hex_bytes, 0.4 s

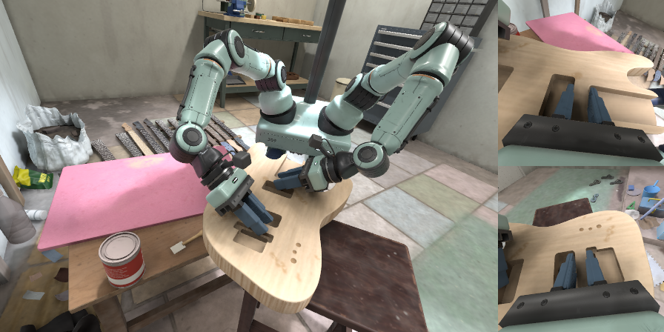R 70 363 341, 74 59 -32, -39 0 -92, 22. L 132 371 508, -74 59 32, 40 0 92, 29. Camera 546, 6 55 83, 99 -11 0

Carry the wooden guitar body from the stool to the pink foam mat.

53A8584266A88058F9FFFA137A8AE26B07F5903FFE
